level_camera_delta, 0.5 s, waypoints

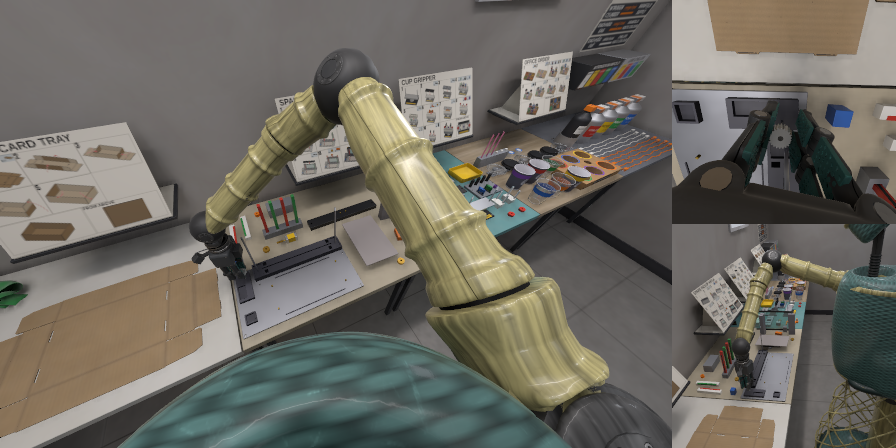R -343 682 394, 0 100 0, -16 0 99, 25. Base. Head -11 48. Camera 761, 0 75 67, 100 0 0

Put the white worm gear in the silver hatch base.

R500513501500500500489 B500500500
